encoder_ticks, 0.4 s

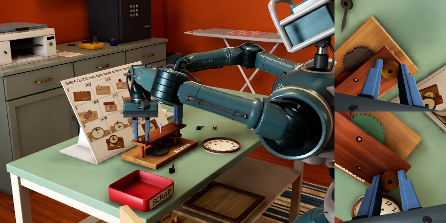R joints 102 25 -98 81 -79 88 -166, 519 -103 94, 0 0 -100, 66 -75 0, 24. L joints 108 20 -110 72 110 -83 166, 550 106 95, 0 0 -100, 88 47 0, 24. Torso joints 256. Base. Camera -147 1251 604, 44 -84 -30, -89 -46 0
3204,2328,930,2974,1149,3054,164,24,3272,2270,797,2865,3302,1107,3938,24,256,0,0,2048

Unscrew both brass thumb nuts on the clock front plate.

3205,2326,930,2975,1150,3052,170,39,3272,2269,797,2864,3302,1107,3937,39,256,0,0,2048
